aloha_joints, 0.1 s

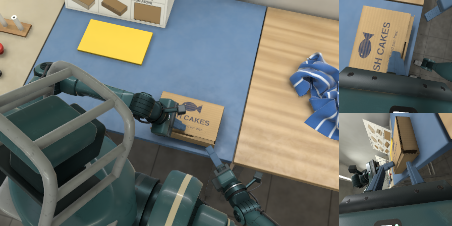R joints -14 83 -50 119 51 36 -113, 311 -232 73, 67 72 -18, 5 -29 -96, 54. L joints 56 16 -86 109 -136 65 7, 363 -107 67, 21 -49 -85, -98 -12 -17, 0. Torso joints 480. Base. Camera -52 -268 1184, 37 18 -91, 37 -93 -3
[0.986, 0.276, -1.502, 1.896, -2.375, 1.141, 0.126, 0.00, -0.245, 1.445, -0.874, 2.076, 0.897, 0.633, -1.964, 0.49, 0.480, 0.000, 0.000, 0.000]

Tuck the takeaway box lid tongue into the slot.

[0.973, 0.272, -1.513, 1.875, -2.386, 1.126, 0.121, 0.00, -0.223, 1.505, -0.866, 2.079, 0.784, 0.600, -1.983, 0.86, 0.480, 0.000, 0.000, 0.000]
